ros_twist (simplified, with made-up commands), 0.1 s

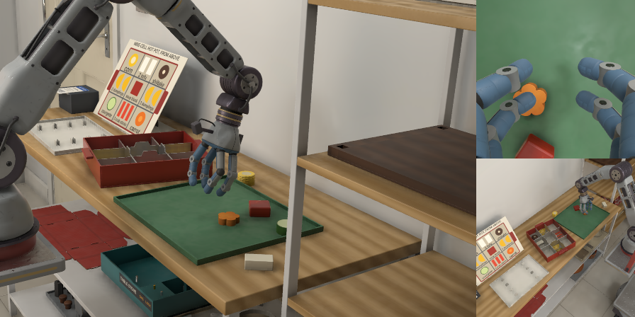R 771 -65 91, -34 -1 -94, -3 100 0, 41, tips 18 -29 147, 18 29 147, -18 29 147, -18 -29 147. Base. Camera -50 -1326 657, 55 77 -31, 82 -57 4

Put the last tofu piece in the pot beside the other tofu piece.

twist: {linear: {x: -0.038, y: -0.239, z: -0.002}, angular: {x: -0.02, y: 0.08, z: -0.62}}
gripper: {position: 0.042}
thumb: {thumb_x: 0.000, thumb_y: 0.000, thumb_z: 0.000}
index: {index_x: 0.000, index_y: 0.000, index_z: 0.000}
middle: {middle_x: 0.000, middle_y: 0.000, middle_z: 0.000}
ring: {ring_x: 0.000, ring_y: 0.000, ring_z: 0.000}
cmd_vel: {linear: {x: 0.000, y: 0.000}, angular: {z: 0.00}}
